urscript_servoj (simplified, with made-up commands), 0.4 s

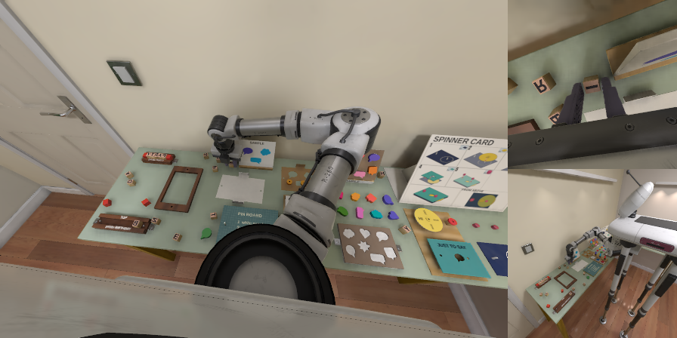R joints 35 98 -104 117 -98 74 -91, 672 159 25, 14 -2 -99, -9 -100 0, 27. Torso joints 521. Base. Head 7 54. Camera 242 9 604, 58 7 -81, 12 -99 0
servoj([0.6027, 1.7092, -1.8130, 2.0459, -1.7084, 1.2919, -1.5850])
rq_move(192)
set_torso([0.521])
set_base([0.000, 0.000, 0.0000])
set_head([0.1198, 0.9485])

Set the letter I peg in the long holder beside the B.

servoj([0.6062, 1.7192, -1.7994, 2.0496, -1.6941, 1.2991, -1.5880])
rq_move(255)
